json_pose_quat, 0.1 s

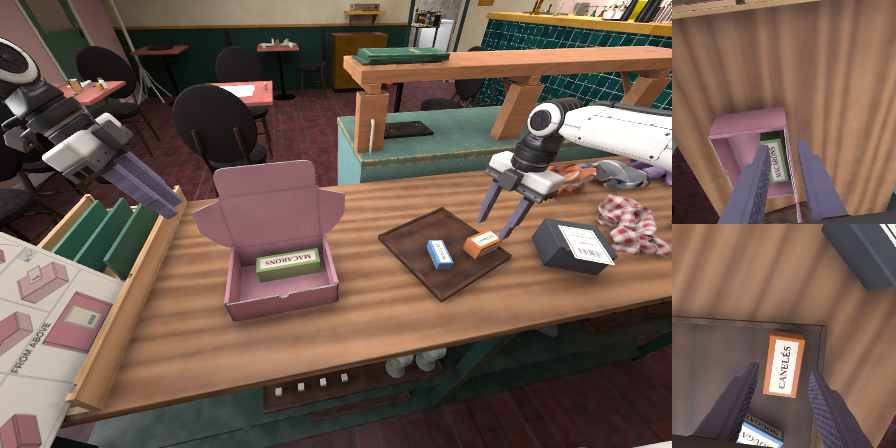R 517 -492 98, 0 0 -100, -97 -23 0, 55. L 598 216 215, -1 -42 -91, 100 0 -1, 30. Base. Head -12 42. Camera 152 -18 516, 73 -16 -67, -21 -98 0
{"right": {"position": [0.517, -0.492, 0.098], "rotation": [0.001, -0.784, 0.621, -0.001], "gripper": 0.055}, "left": {"position": [0.598, 0.216, 0.215], "rotation": [0.149, 0.688, 0.693, -0.157], "gripper": 0.030}, "base": [0.000, 0.000, 0.000], "head": [-0.211, 0.734]}

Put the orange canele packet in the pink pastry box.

{"right": {"position": [0.518, -0.491, 0.072], "rotation": [0.000, -0.784, 0.621, 0.000], "gripper": 0.051}, "left": {"position": [0.598, 0.216, 0.214]}}
